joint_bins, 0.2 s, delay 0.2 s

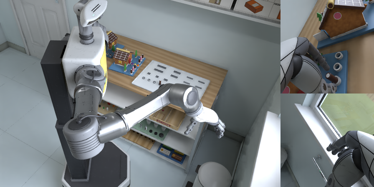R joints 78 107 -66 127 86 -61 46, 543 -443 496, 0 0 -100, 100 0 0, 104, tips 9 -10 133, 25 112 135, 7 113 135, -11 113 131. L joints -40 38 57 76 91 -73 -71, 36 786 50, 4 0 -100, -100 0 -4, 19, tips 15 -26 134, 16 -75 136, 7 -47 74, -11 -44 67. Torso joints 842. Base. Camera 251 -1039 1265, 5 72 -69, 100 -3 4

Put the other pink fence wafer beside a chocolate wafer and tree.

128 128 128 128 128 128 128 255 128 128 128 128 128 128 128 128 128 128 128 128 123 128 131 137 130 126 135 44 128 128 128 128 128 128 128 128 129 128 128 129 128 128 128 128
